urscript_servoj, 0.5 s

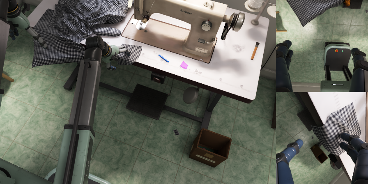R joints -19 92 240 -21 -73 48, 779 -8 758, 43 -22 -88, 79 -39 48, 83, tips 0 -52 146, 12 48 147, -12 49 147. L joints 14 115 200 0 -115 75, 594 311 964, 0 0 -100, 0 -100 0, 126, tips 0 75 145, 12 -74 147, -12 -74 147. Torso joints 435. Camera 147 -354 1716, 45 18 -87, 38 -93 0
servoj([-0.3318, 1.6130, 0.240, -0.3696, -1.2667, 0.8391]) # right
rq_move(87) # right
set_thumb([0.000, -0.052, 0.146]) # right
set_index([0.012, 0.048, 0.147]) # right
set_middle([-0.012, 0.049, 0.147]) # right
servoj([0.2528, 2.0118, 0.200, -0.0013, -2.0091, 1.3171]) # left
rq_move(0) # left
set_thumb([0.000, 0.075, 0.145]) # left
set_index([0.012, -0.074, 0.147]) # left
set_middle([-0.012, -0.074, 0.147]) # left
set_torso([0.435])

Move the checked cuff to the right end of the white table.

servoj([-0.2519, 1.6283, 0.231, -0.1949, -1.1980, 0.4247]) # right
rq_move(91) # right
set_thumb([0.000, -0.049, 0.146]) # right
set_middle([-0.012, 0.048, 0.147]) # right
